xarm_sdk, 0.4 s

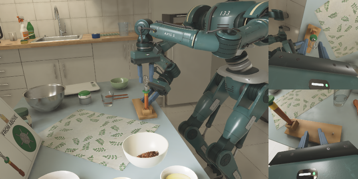R 519 27 29, 81 20 -56, 24 -97 0, 32. L 557 118 169, 0 0 -100, 100 -6 0, 34. Base. Camera 916 936 450, -33 -88 -34, -93 37 -5
right.set_servo_cartesian([518.9, 26.8, 28.9, 179.8, -56.2, 14.0])
right.set_gripper_position(245)
left.set_servo_cartesian([557.1, 118.1, 169.4, 179.8, -0.2, 86.7])
left.set_gripper_position(266)
base.move(0.0, 0.0, 0.0)

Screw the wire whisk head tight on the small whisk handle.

right.set_servo_cartesian([518.3, 25.4, 22.1, 179.2, -55.2, 14.4])
left.set_servo_cartesian([557.5, 117.8, 169.2, 179.8, -0.2, 85.7])
left.set_gripper_position(103)
base.move(0.0, -0.1, 0.0)
